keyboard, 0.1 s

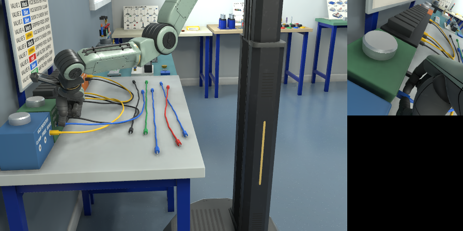R -375 458 1156, -20 98 -8, -6 7 100, 0, tips 22 42 129, 25 68 132, 8 55 74, -14 52 66. Base. Camera 1357, 0 35 94, 100 1 0

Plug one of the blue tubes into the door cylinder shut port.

> x1 thumb 0 -3 1 index -1 3 2 ring 0 -1 1
